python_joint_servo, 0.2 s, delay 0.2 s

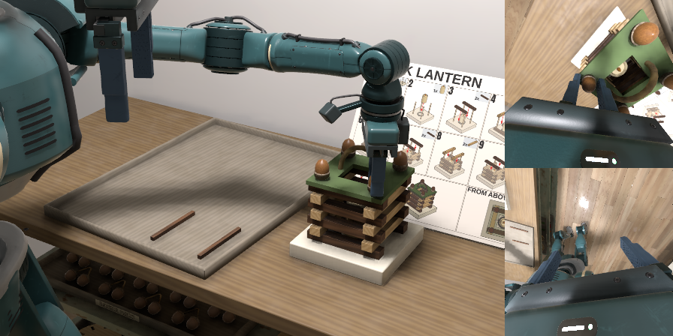R joints 158 55 -114 102 -45 115 -130, 312 -279 507, 0 0 -100, 0 -100 0, 110. L joints 78 25 -71 61 74 -97 -144, 594 194 167, -1 1 -100, -5 100 1, 31. Torso joints 444. Base. Camera 500 -1050 799, -8 89 -44, 100 8 -1
right.servo_j([2.764, 0.958, -1.983, 1.787, -0.787, 2.006, -2.277])
right.gripper.move(0.110)
left.servo_j([1.369, 0.429, -1.248, 1.057, 1.291, -1.692, -2.513])
left.gripper.move(0.031)
torso.move(0.444)
base.move(0.000, 0.000, 0.000)

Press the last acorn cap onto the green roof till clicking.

right.servo_j([2.765, 0.960, -1.984, 1.790, -0.788, 2.005, -2.276])
left.servo_j([1.381, 0.429, -1.243, 1.059, 1.296, -1.707, -2.512])
left.gripper.move(0.035)
